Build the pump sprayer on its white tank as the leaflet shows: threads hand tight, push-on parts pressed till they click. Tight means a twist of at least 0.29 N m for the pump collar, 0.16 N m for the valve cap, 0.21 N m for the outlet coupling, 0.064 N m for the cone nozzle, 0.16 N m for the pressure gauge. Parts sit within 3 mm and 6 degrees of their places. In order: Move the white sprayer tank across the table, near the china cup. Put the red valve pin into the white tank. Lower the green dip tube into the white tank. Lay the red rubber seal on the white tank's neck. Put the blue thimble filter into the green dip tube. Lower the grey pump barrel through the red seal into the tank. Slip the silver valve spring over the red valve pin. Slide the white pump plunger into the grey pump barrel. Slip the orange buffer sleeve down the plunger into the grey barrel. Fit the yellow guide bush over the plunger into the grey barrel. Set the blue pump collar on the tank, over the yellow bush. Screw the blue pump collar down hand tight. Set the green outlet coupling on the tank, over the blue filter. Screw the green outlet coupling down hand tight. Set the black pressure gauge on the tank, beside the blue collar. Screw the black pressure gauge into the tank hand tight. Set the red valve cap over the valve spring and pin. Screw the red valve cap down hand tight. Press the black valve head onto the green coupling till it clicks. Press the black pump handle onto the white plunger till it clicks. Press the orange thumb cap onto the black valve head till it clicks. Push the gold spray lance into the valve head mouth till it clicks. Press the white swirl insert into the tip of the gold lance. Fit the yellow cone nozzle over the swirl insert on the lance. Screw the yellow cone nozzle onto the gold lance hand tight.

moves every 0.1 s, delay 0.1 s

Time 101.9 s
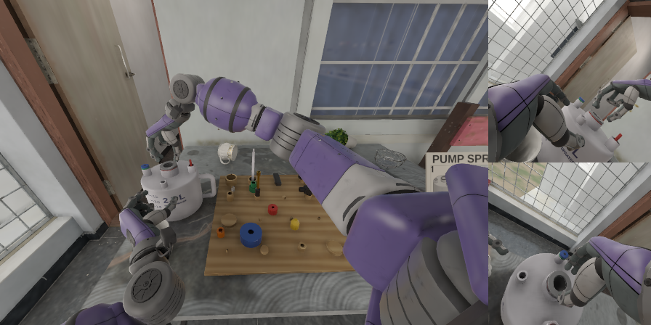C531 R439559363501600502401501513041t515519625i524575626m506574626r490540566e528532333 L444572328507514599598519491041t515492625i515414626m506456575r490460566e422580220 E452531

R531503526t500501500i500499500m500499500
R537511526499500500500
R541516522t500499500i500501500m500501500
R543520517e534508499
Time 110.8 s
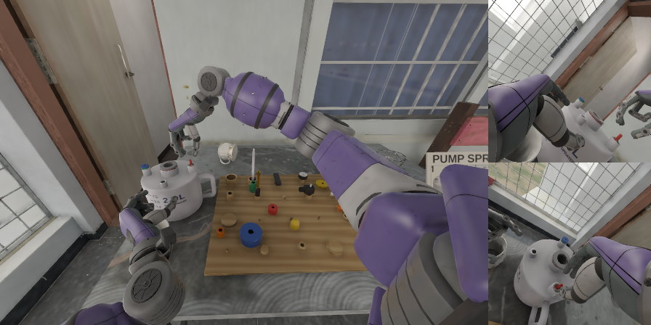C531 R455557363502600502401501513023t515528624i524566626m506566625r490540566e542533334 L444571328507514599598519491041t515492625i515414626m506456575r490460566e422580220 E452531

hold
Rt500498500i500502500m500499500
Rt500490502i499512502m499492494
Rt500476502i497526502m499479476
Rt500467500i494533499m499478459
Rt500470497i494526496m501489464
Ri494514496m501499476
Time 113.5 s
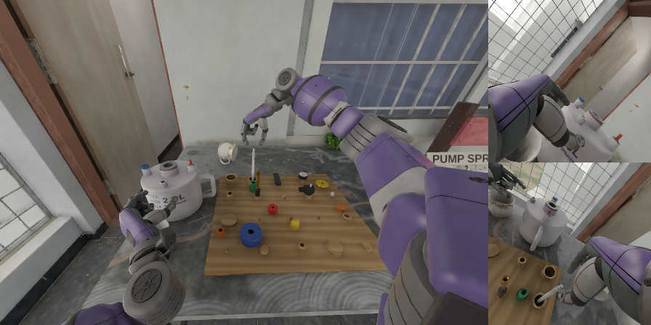C531 R508559389500600500401500513020t515522624i516571625m506543573r490541565e566533328 L444572328507514599598519491041t515492625i515414626m506456575r490460566e422580220 E452531

hold
hold
R499505501t500505500i499496500
R498511501
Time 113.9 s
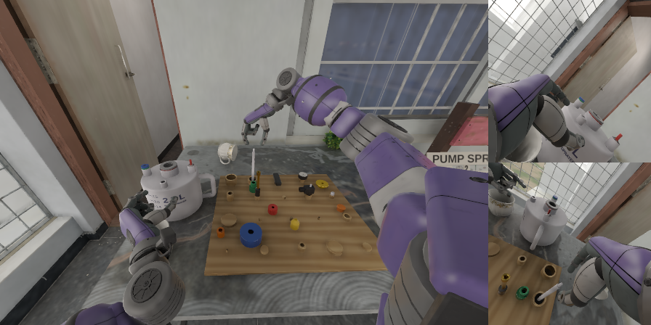C531 R508560389500600500401500513022t515521624i515573625m506543574r490540566e566533328 L444572328507514599598519491041t515492625i515414626m506456575r490460566e422580220 E452531

R499515501t500505500i500496500
R500514501t500504500i500495500
R500512500t500504500
R500511500t500504500i500496500
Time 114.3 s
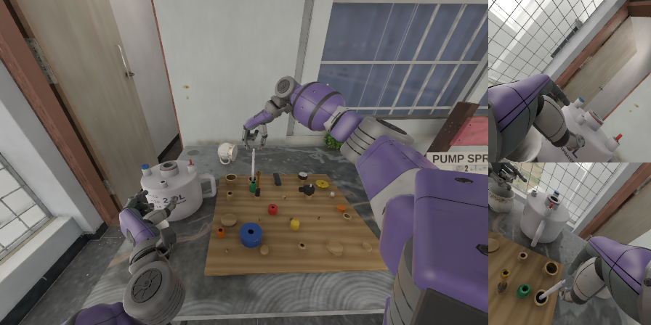C531 R507566389500600500401500513014t515527624i515567625m506543574r490540566e567535328 L444572328507514599598519491041t515492625i515414626m506456575r490460566e422580220 E452531

R500509500t500504500i500495500
R500508500t500504500i500495500
R500505500t500504500i500495500
Rt500504500i501495500
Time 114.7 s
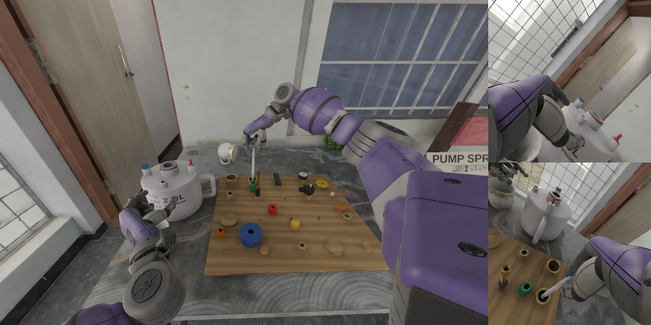C531 R508569389500600500401500513006t515531624i515562625m506543574r490540566e568536327 L444572328507514599598519491041t515492625i515414626m506456575r490460566e422580220 E452531

Rt500504500i501495500
Rt500504500i501495500
Rt499504500i500495500
Rt500501499i500498499
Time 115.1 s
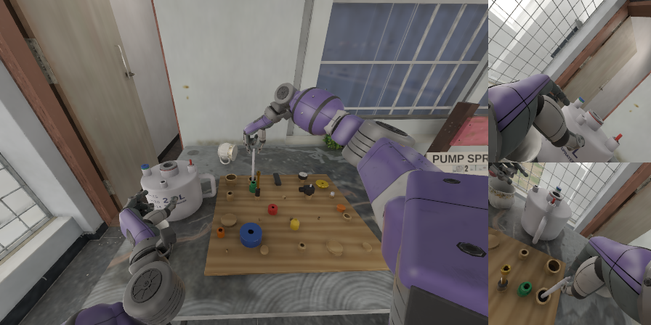C531 R507569389500600500401500513001t515535625i516557626m506543574r490540566e568536327 L444572328507514599598519491041t515492625i515414626m506456575r490460566e422580220 E452531

Rt501505498i501495498m500500499r500500498
Rt501507497i501493497m500500497r500500497
Rr500500497
Rm500500497r500500497
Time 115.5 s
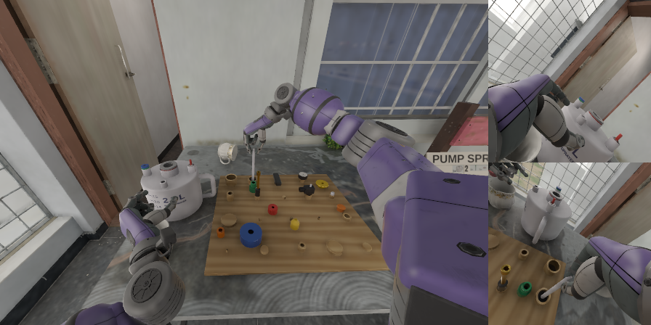C531 R507569389500600500401500513000t515536624i516556625m506544572r490540564e568536327 L444572328507514599598519491041t515492625i515414626m506456575r490460566e422580220 E452531

R500499500t500505499i501495499m500500497r500500497
R500494500t500504499i500497499m500500497r500500497
R499487500m500500497r500501498
R498479500
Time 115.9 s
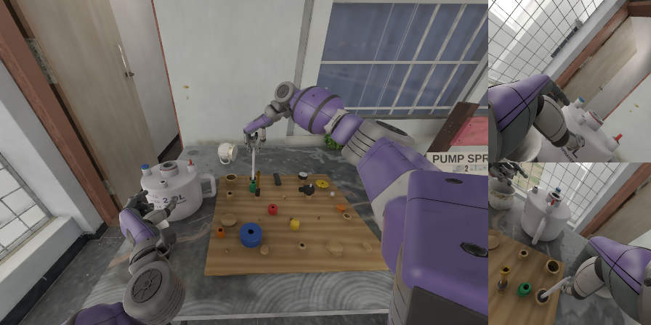C531 R507567389500600500401500513000t515535624i516556625m506544569r490540560e567535327 L444572328507514599598519491041t515492625i515414626m506456575r490460566e422580220 E452531

R495474500e493489503
R486475500e486491505
R476476500e478492508
R464478499
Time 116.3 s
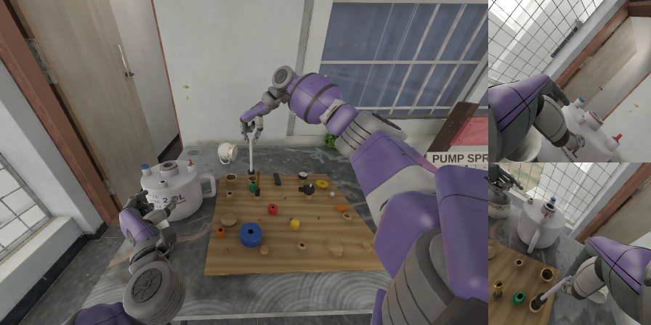C531 R501556389500600500401500513000t515535624i516556625m506544567r490541560e561531330 L444571328507514599598519491041t515492625i515414626m506456575r490460566e422580220 E452531

R456476497
R451474494
R453475491
R453474488
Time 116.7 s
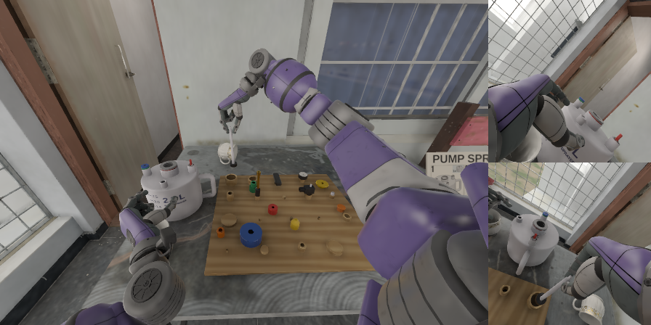C531 R481545387500600499401500513000t515535624i516556625m506544567r490541560e545526333 L444571328506514599598519491041t515492625i515414626m506456575r490460566e422580220 E452531

R455475486
R456475483
R457475480
R457475477
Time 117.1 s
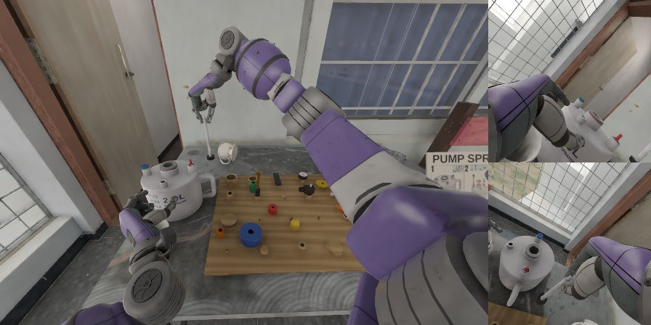C531 R464535381500600499401500513000t515535624i516556625m506544567r490541560e533522333 L444571328506514599598519491041t515492625i515414626m506456575r490460566e422580220 E452531

R460477475e475484493
R461481472e479486493
R465486472
R472494476
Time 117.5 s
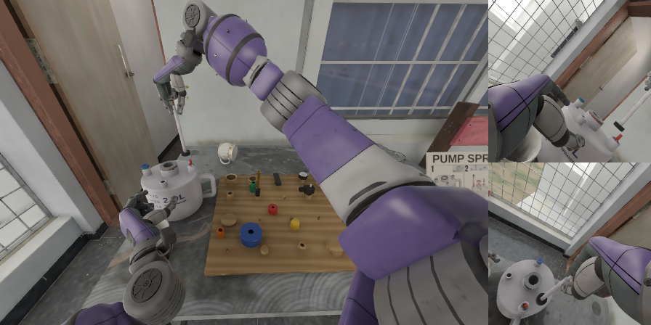C531 R444525367500600500401500513000t515535624i516556625m506544567r490541560e519514329 L444571328506513599598519491041t515492625i515414626m506456575r490460566e422580220 E452531

R481501482
R488506488
R493507492
R497505496
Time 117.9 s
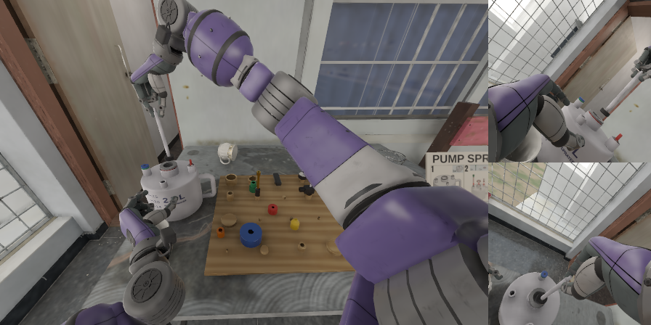C531 R438526362500600500401500513000t515535624i516556625m506544567r490541560e517515329 L444572328507514599598519491041t515492625i515414626m506456575r490460566e422580220 E452531

hold
hold
R500503502499500502500
R500507503499500503500
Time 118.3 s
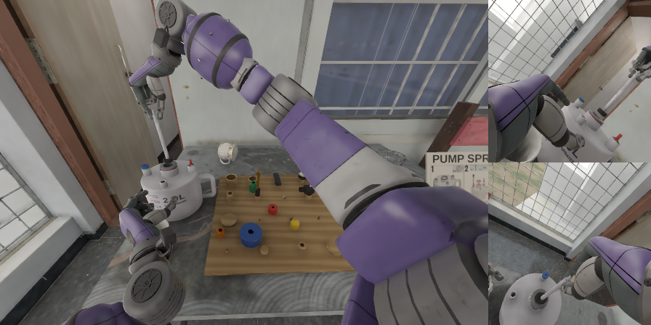C531 R438527361500600500401500513000t515535624i516556625m506544567r490541560e517516330 L444571328507514599598519491041t515492625i515414626m506456575r490460566e422580220 E452531

hold
hold
hold
R500502500499500500500
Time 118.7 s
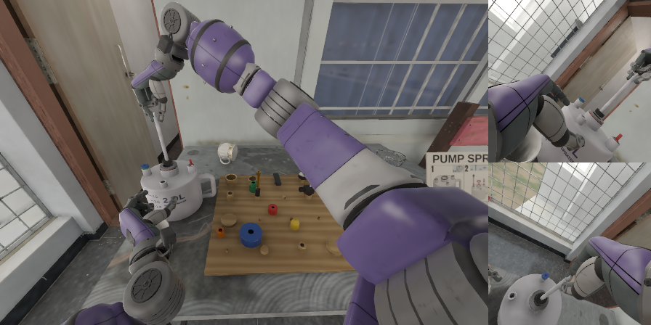C531 R438529362497600499401498513000t515535624i516556625m506544567r490541560e519518330 L444571328507514599598519491041t515492625i515414626m506456575r490460566e422580220 E452531

R499504500498500500500
R499507500
R500510500
R501517500
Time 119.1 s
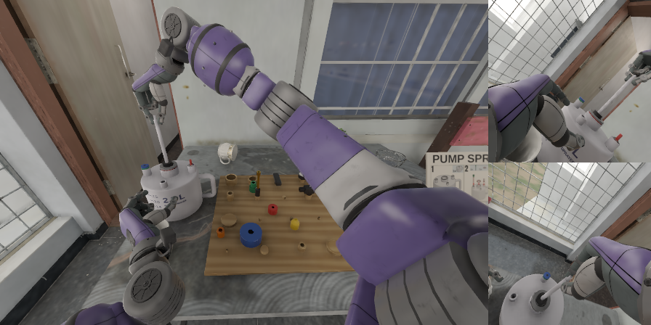C531 R438531362497600497401498513000t515535624i516556625m506544567r490541560e519519330 L444571328507514599598519491041t515492625i515414626m506456575r490460566e422580220 E452531

R500524500
R500528500
R500530501e512514503
R500531500
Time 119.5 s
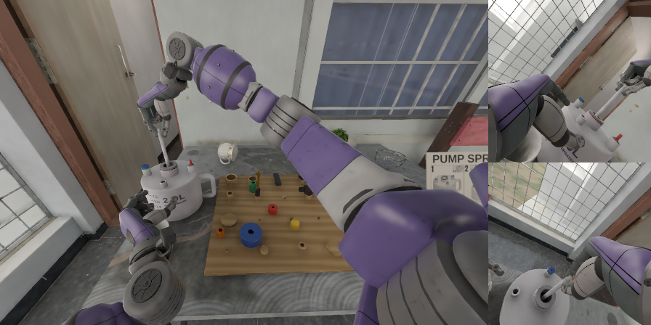C531 R438542362497600497401498514000t515535624i516556625m506544567r490541560e522525332 L444572328507514599598519491041t515492625i515414626m506456575r490460566e422580220 E452531

R500529500
R500526500
R500520500
R500513500
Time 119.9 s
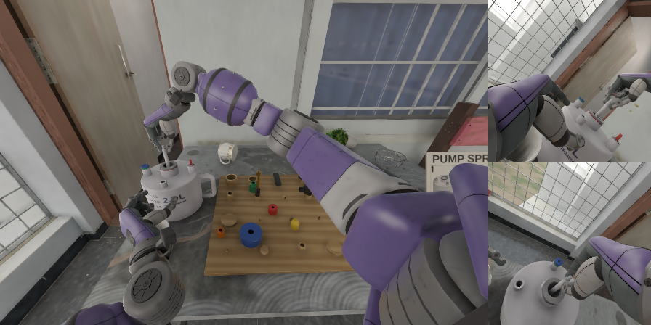C531 R438554362498600497401498514000t515535624i516556625m506544567r490541560e526531333 L444572328507514599598519491041t515492625i515414626m506456575r490460566e422580220 E452531

R500508500
R500504500
hold
hold
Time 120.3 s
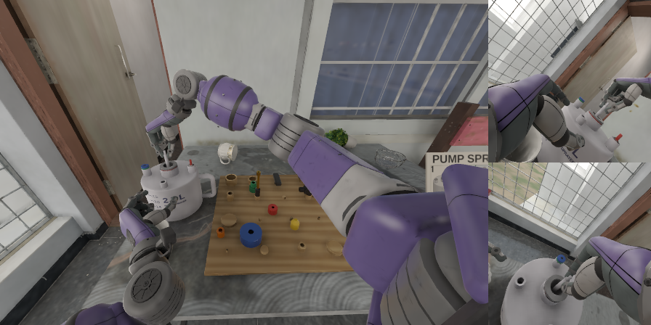C531 R438558362497600497401498513000t515535624i516556625m506544567r490541560e527533333 L444572328507514599598519491041t515492625i515414626m506456575r490460566e422580220 E452531

Rt501503499
Rt500501500i500499500
Rt500499500i500501500
Rt500499500i500501500
Rt500498500i500502500
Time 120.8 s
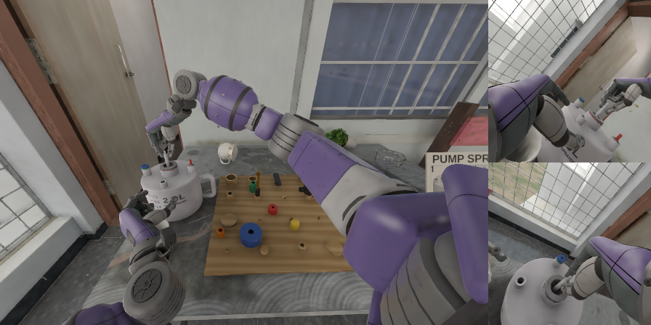C531 R438558362497600497401498513001t515534624i516557626m506544567r490541560e527533333 L444572328507514599598519491041t515492625i515414626m506456575r490460566e422580220 E452531

R500499500t500497500i500503500
R500495500t500495500i499506500m500500501r500500501
R500490500t500497500i499506500m500499503r500499503
R500485500t500498500m500500505r500499505
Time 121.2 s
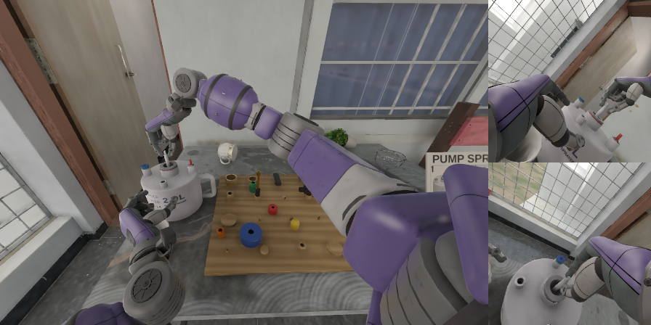C531 R438555362497600497401498514008t515530624i515563625m506544569r490541561e526532333 L444572328507514599598519491041t515492625i515414626m506456575r490460566e422580220 E452531

R500482500m500500505
R500484500m500500502r500500503
R500487500m500500502
R500493500
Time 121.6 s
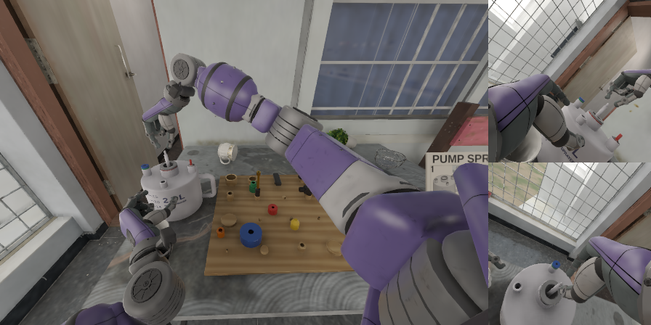C531 R438549362497600497401498513009t515529624i515565625m507543573r490540565e525530333 L444572328507514599598519491041t515492625i515414626m506456575r490460566e422580220 E452531

hold
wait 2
Rt500498501i500502501m500500501
Rt500490502i500512502m499501512
Rt500476502i502525502m498510532
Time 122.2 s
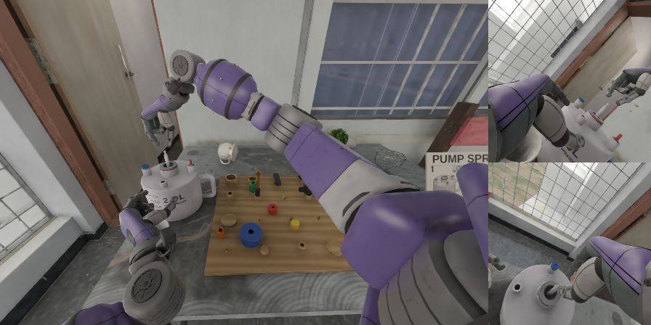C531 R438548362497600497401498513015t515526625i515569627m506543577r490540566e524529333 L444572328507514599598519491041t515492625i515414626m506456575r490460566e422580220 E452531

Rt500466500i505533499m497543547
Rt500469497i505526497m498557537
Ri507516496m502545516
Rm503526502
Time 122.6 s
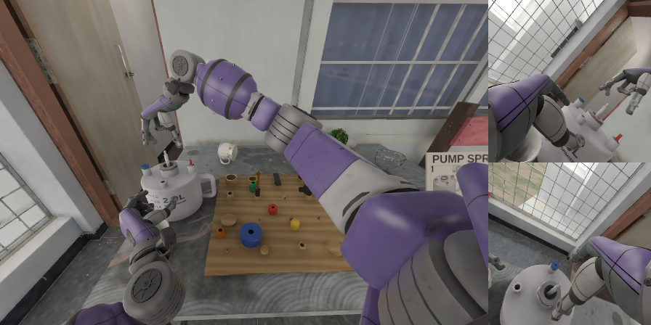C531 R438548362497600497401498513094t515490624i521603625m504596626r490540566e524529333 L444572328507514599598519491041t515492625i515414626m506456575r490460566e422580220 E452531

hold
hold
R506499499t500505501i500497500m500492499
R514498497500499500500t500511502i500491500m500489500
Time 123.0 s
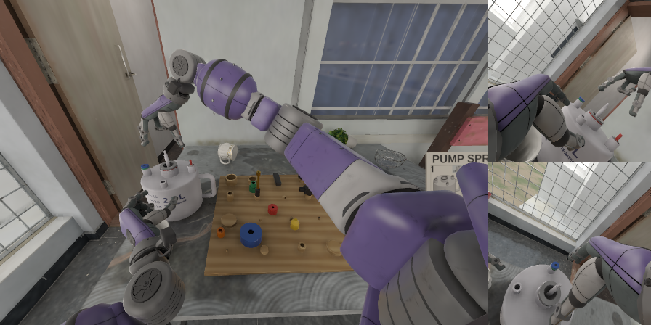C531 R438548362497600497401498513096t515488623i524602626m506605626r490540566e524529333 L444572328507514599598519491041t515492625i515414626m506456575r490460566e422580220 E452531

R523497495500498500500t500515501i500492499m500489500
R530497492500497500500t500512500m500489500e532502502
R535501489500497499500t500509500i500494499m500488500e537502501
R535507487501497499500t500510500i500489500m500488500
